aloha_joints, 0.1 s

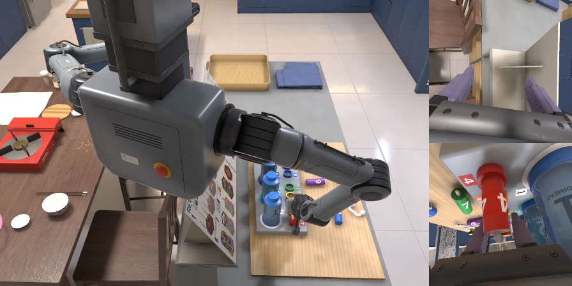R joints 46 57 -121 94 28 -20 74, 405 -297 105, 65 27 -71, -38 92 0, 40. L joints 76 63 -86 96 -48 -12 -46, 609 327 389, 52 -22 -83, 19 -91 36, 94. Torso joints 665. Base. Camera -638 -470 1304, 68 34 -65, 43 -90 -2
[1.326, 1.095, -1.496, 1.682, -0.837, -0.207, -0.799, 1.00, 0.799, 1.003, -2.109, 1.632, 0.491, -0.352, 1.285, 0.43, 0.665, 0.000, 0.000, 0.000]

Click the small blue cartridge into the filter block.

[1.325, 1.095, -1.497, 1.682, -0.836, -0.208, -0.798, 1.00, 0.806, 1.023, -2.109, 1.660, 0.488, -0.356, 1.275, 0.43, 0.665, 0.000, 0.000, 0.000]
